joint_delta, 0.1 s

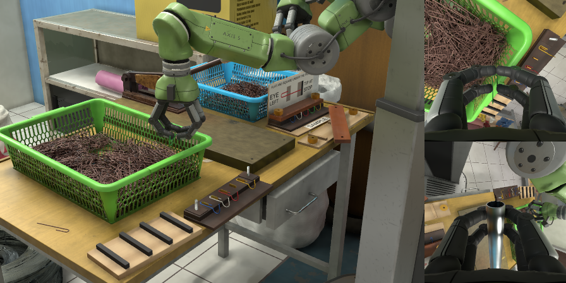R joints -41 -32 88 68 155 161 70, 226 145 280, -45 45 -77, -11 83 55, 0, tips 19 -7 146, 18 2 145, -18 4 145, -18 -4 145. L joints 68 -50 86 72 51 -138 29, 190 480 130, -1 2 -100, -71 -71 0, 0, tips 18 8 130, 18 -6 130, -18 -11 130, -18 10 130. Torso joints 725. Base. Camera -819 983 621, 79 -46 -41, -51 -86 -1

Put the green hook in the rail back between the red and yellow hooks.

R498502506495496505500500t500534477i500461467m500459465r500541466 L553387509581478528670500t500499499i500502498m500503499r500497498 T499 B500500500
